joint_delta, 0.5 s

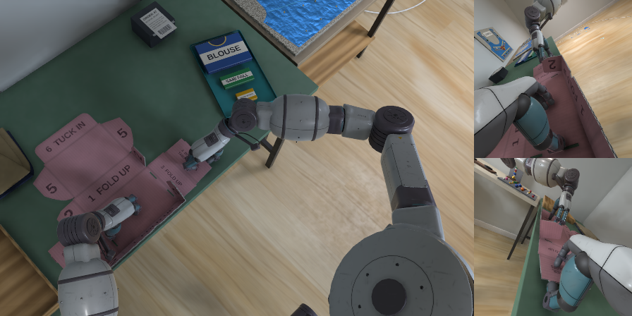R joints 79 52 -69 95 99 -46 -46, 710 -155 5, 5 17 -98, 30 94 17, 22, tips 24 28 134, 26 87 135, 8 54 93. L joints 67 38 -41 91 80 -76 -49, 727 159 23, 1 0 -100, -16 99 0, 77, tips 21 -9 154, 30 -108 155, 6 -104 154. Torso joints 450. Base. Camera 312 320 1509, 20 -35 -91, -71 -70 11

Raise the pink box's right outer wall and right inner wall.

R539482504536461477588499t500502500i500500500m500500499 L493497495486496506491499t503499500i500506500m499495502 T499 B500500500
